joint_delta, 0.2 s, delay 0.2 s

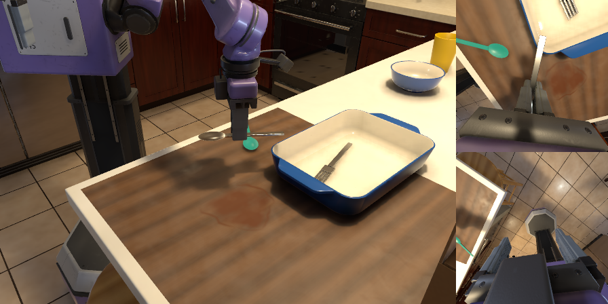R joints 139 1 72 76 106 109 -148, 416 80 1190, 0 0 -100, 0 -100 0, 94. L joints 153 17 -35 93 21 -65 -99, 439 533 1021, 0 -1 -100, 97 23 0, 10. Torso joints 750. Camera 1085 581 1398, -83 -9 -55, -10 99 -1

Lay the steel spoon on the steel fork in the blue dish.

L461573426374545435620496
